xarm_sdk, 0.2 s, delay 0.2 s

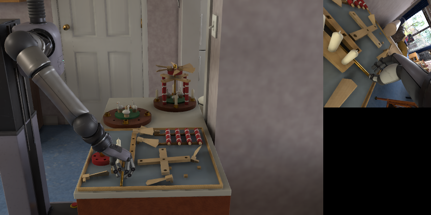R 410 -503 37, 0 0 -100, 100 -1 0, 11, tips 13 27 104, 20 51 105, 5 51 105, -8 33 53. Base. Camera 503 -1403 598, 3 94 -35, 100 -4 -1
arm.set_servo_cartesian([409.5, -503.3, 37.3, -179.9, 0.3, 89.7])
arm.set_gripper_position(120)
arm.move_thumb(12.7, 27.3, 104.4)
arm.move_index(19.9, 51.5, 105.4)
arm.move_middle(5.5, 51.2, 105.4)
arm.move_ring(-8.1, 33.5, 53.3)
base.move(0.0, 0.0, 0.0)

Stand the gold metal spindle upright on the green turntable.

arm.set_servo_cartesian([409.7, -503.6, 43.4, -179.9, 0.2, 89.7])
arm.move_thumb(12.6, 27.5, 104.5)
arm.move_index(19.1, 52.0, 105.4)
arm.move_ring(-8.1, 33.5, 54.6)
